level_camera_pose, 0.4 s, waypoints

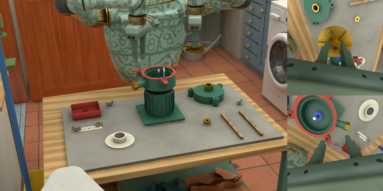R -38 542 1449, 0 100 0, -45 0 -89, 50. L 181 528 1503, 0 100 1, -16 1 -99, 28. Base. Camera 836, -2 45 89, 100 4 0
R490636612500600500455500411050 L545632626500600501484501401028 B500500500

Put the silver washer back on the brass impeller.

R461650604500600500432500427050 L513636618499600501484501401000
